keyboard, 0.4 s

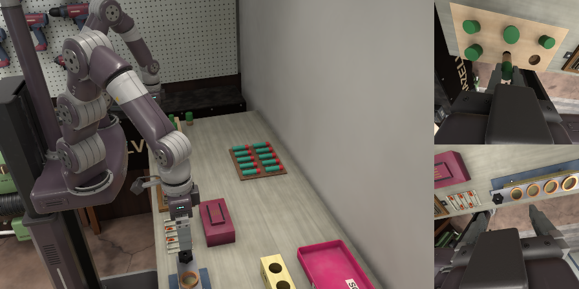R -116 619 645, 0 100 0, 18 0 -98, 94. L -297 692 1410, 0 100 0, 19 0 -98, 23. Base. Camera 843, -3 52 86, 100 6 0

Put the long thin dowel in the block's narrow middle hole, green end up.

L> a1 f9 x23
